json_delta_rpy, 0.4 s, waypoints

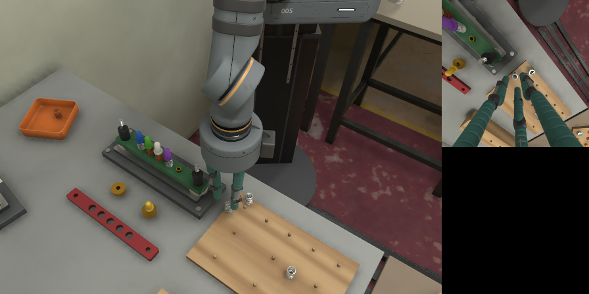R 512 -163 74, -1 0 -100, -79 62 1, 31. Base. Camera 940 -192 737, -64 2 -77, 3 100 0

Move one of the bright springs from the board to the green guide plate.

{"arm": {"position": {"x": -0.4, "y": -0.8, "z": -40.2}, "rotation": {"roll": 0.1, "pitch": -0.4, "yaw": 0.0}}, "base": {"forward": 0.1, "left": 0.1, "turn_left": 0.0}}
